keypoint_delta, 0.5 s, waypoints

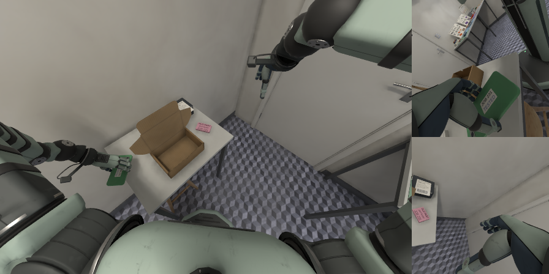R 180 281 392, 0 100 0, 10 0 100, 81, tips 13 -10 103, 18 89 104, 3 90 105, -11 90 102. L -379 581 217, -1 100 3, -100 0 -7, 65, tips 13 0 105, 18 -78 106, 3 -79 105, -11 -74 102. Base. Head 6 56. Camera 686, 0 83 56, 100 0 0

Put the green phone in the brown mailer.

R500500500 L607492455515500485476500524t501482500i500513501m500504500r500500500 B500500500
